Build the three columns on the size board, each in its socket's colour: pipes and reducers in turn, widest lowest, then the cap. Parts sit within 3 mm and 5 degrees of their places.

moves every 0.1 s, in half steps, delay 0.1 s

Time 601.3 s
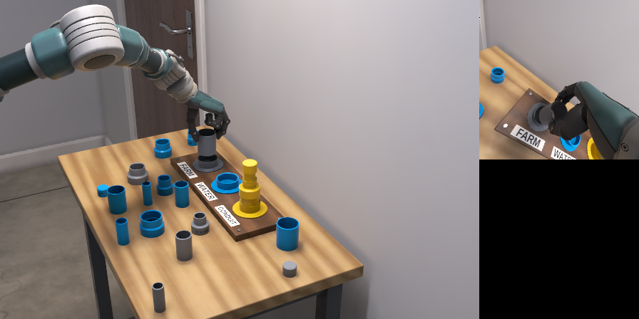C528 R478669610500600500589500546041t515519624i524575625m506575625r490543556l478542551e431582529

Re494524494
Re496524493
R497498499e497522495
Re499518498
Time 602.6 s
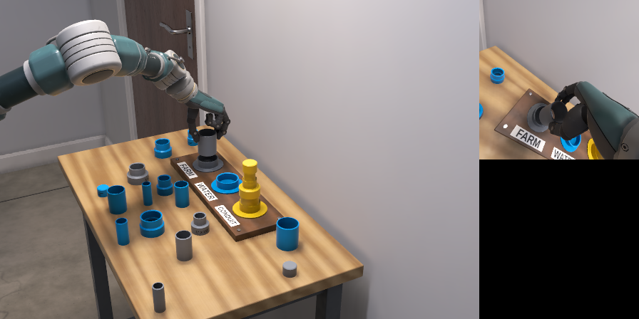C528 R479670611500600500589500546041t515519624i524575625m506575625r490543556l478542551e429588526

R498512505
R498512501
R497512499
R497514499
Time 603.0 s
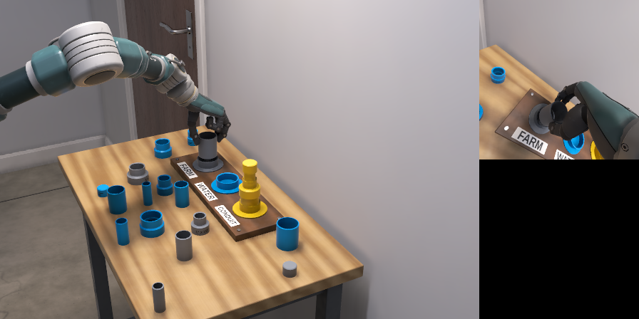C528 R479672612500600500589500546041t515519624i524575625m506575625r490543556l478542551e430590528

R497514499
R496512500
R496514500
R494516501
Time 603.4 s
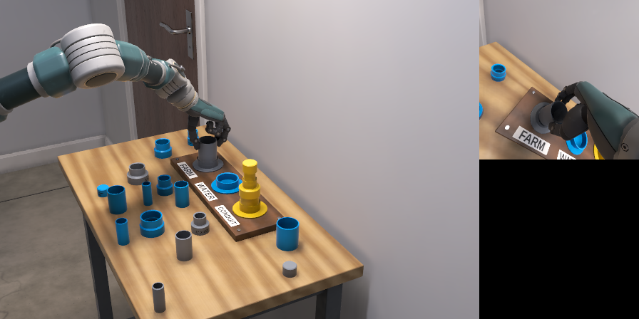C528 R479675612500600500589500546041t515519624i524575625m506575625r490543556l478542551e430591529

R496518500
R496514500
hold
hold
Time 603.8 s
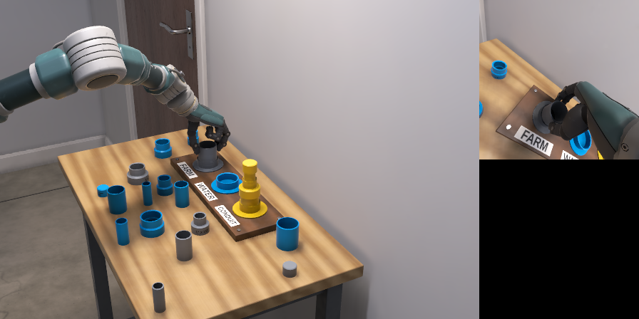C528 R478679612500600500589500546041t515519624i524575625m506575625r490543556l478542551e431592530

hold
Rt501510498i499495499m500494498
Rt500503500i500498500m500498500
R496498500t500499500i500501500m500501500
Rt500499500i500501500m500501500
Rt500498500i500502500m500502500
Rt500498500i500502500m500502500
Rt500494500i500506500m500506500r500499502l500499501
Rt500492500i500508500m500508500r500499504l500499503
Rt500498500i500502500m500503500l501498506
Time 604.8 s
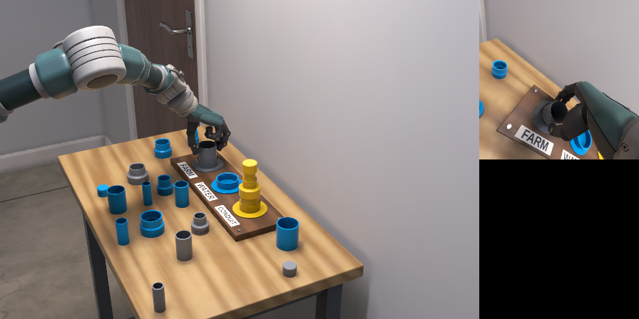C528 R478678612500600500589500546049t515515624i524579625m506579625r490542556l478542551e431592530

R498484501t500497500i500502500m500502500r500499506l500499504e502504495
R497460499t500497500i500502500m500502500l500500502
R477448495r500501503l500500502
R443450488r500500502
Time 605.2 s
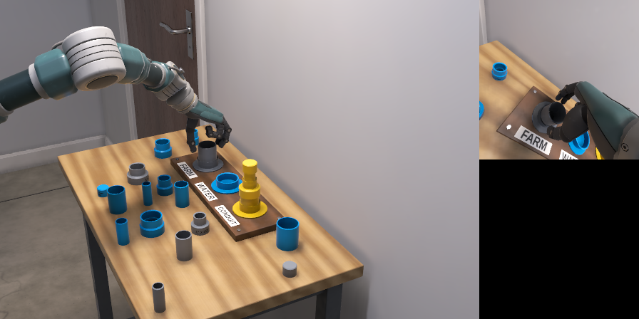C528 R478675612500600500589500546059t515510624i524584626m506584625r490541563l478540556e430591528

R416472480r500500502
R403496478r500499502l501500502e491482471
R399512478e502506467
R399516478e505512472
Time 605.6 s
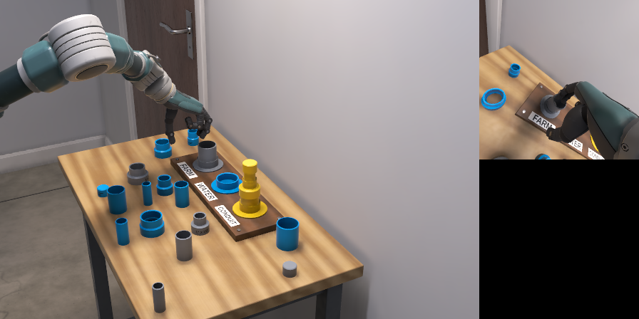C528 R463669608501600500589499546063t515508624i524586626m506586625r490541565l478540558e427585522

R401518477l500499501
R401516477
R413514479
R434510484
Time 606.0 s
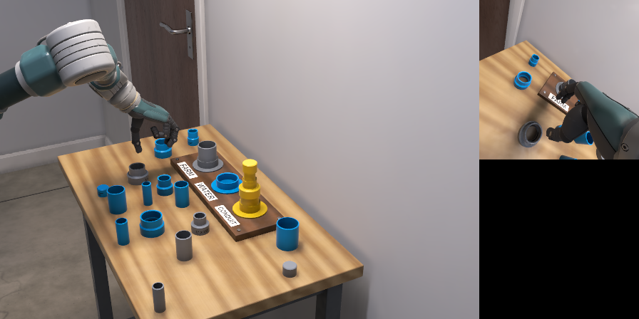C528 R443673604501600500589499546063t515508624i524586626m506586625r490541566l478539559e427585518

R460506490l501500500
R482502496
R494500501498500501500
hold
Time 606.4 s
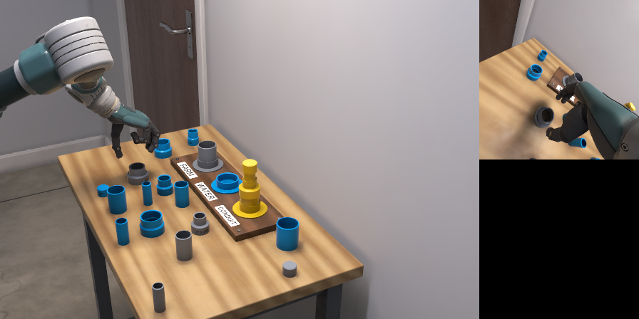C528 R434675601501600500589499546063t515508624i524586626m506586625r490541566l479539560e427585518

hold
R498504501t500501500m500499500
R498526501t500506500i500494500m500494500
R499550503t500512500i500489500m500488500
